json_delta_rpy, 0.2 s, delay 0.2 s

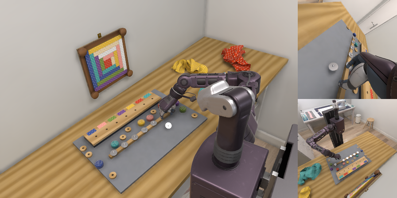R 429 -334 65, 16 -9 -98, 43 90 -2, 25, tips 13 13 105, 13 65 105, 5 37 62, -8 34 56, -18 33 50. Base. Camera -37 399 881, 47 -62 -63, -83 -55 -9

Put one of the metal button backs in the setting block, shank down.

{"arm": {"position": {"x": -6.5, "y": 8.0, "z": -4.3}, "rotation": {"roll": -0.6, "pitch": -2.4, "yaw": -5.0}}}
